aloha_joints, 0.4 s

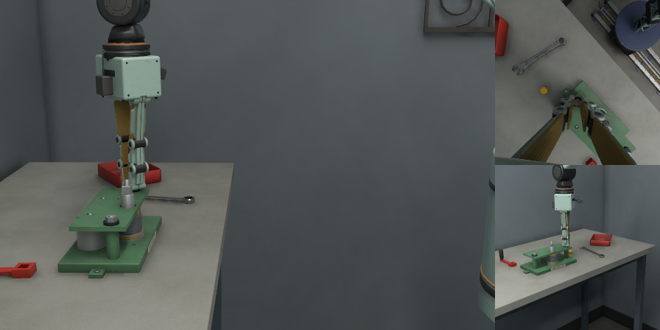R joints 57 45 92 0 43 138, 490 -706 109, 0 0 -100, 27 96 0, 16. Torso joints 149. Base. Camera 1315 198 440, -78 -58 -25, -60 80 0
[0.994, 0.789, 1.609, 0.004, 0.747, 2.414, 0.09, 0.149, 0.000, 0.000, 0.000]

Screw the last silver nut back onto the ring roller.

[0.992, 0.789, 1.609, -0.006, 0.747, 2.847, 0.06, 0.149, 0.000, 0.000, 0.000]
